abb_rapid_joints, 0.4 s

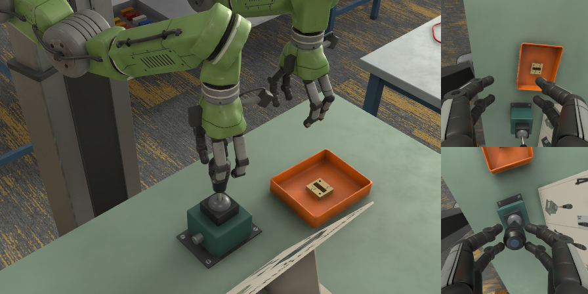R joints -4 -25 81 60 114 154 151, 461 -172 189, 0 0 -100, 84 -54 0, 36, tips 19 -26 146, 18 25 146, -18 26 146, -18 -26 146. L joints -18 -8 64 60 113 156 -64, 487 67 179, 0 0 -100, 97 -26 0, 70, tips 19 43 146, 18 -43 146, -18 -43 147, -18 42 146. Torso joints 825. Base. Camera 853 -740 827, -43 62 -65, 82 57 0
T_ROB_R: MoveAbsJ [-4.0,-25.2,80.6,59.9,114.4,154.3,151.1], vmax, fine, tool0;
T_ROB_R: g_MoveTo 35.8;
T_ROB_R: Set_thumb [18.6,-26.4,145.8];
T_ROB_R: Set_index [18.4,25.4,146.1];
T_ROB_R: Set_middle [-18.4,25.8,145.8];
T_ROB_R: Set_ring [-18.4,-25.9,145.8];
T_ROB_L: MoveAbsJ [-17.8,-8.3,64.4,59.8,113.1,156.0,-64.1], vmax, fine, tool0;
T_ROB_L: g_MoveTo 69.5;
T_ROB_L: Set_thumb [18.6,42.7,146.4];
T_ROB_L: Set_index [18.4,-42.8,146.4];
T_ROB_L: Set_middle [-18.4,-43.2,146.6];
T_ROB_L: Set_ring [-18.4,42.4,146.2];
Set_torso [825.0];
Set_base [0.0,0.0,0.0];

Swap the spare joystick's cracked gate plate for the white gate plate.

T_ROB_R: MoveAbsJ [-3.8,-27.3,84.9,56.0,118.4,149.6,128.0], vmax, fine, tool0;
T_ROB_R: g_MoveTo 35.9;
T_ROB_R: Set_thumb [18.3,-25.9,146.3];
T_ROB_R: Set_index [18.4,26.4,147.1];
T_ROB_R: Set_middle [-18.4,25.8,146.8];
T_ROB_R: Set_ring [-18.4,-26.7,146.2];
T_ROB_L: MoveAbsJ [-17.8,-8.4,64.4,59.8,113.1,156.0,-64.1], vmax, fine, tool0;
T_ROB_L: Set_thumb [18.5,43.4,146.8];
T_ROB_L: Set_index [18.4,-42.7,146.5];
T_ROB_L: Set_middle [-18.4,-44.3,146.6];
T_ROB_L: Set_ring [-18.4,42.6,146.2];
Set_base [-0.1,0.1,0.0];
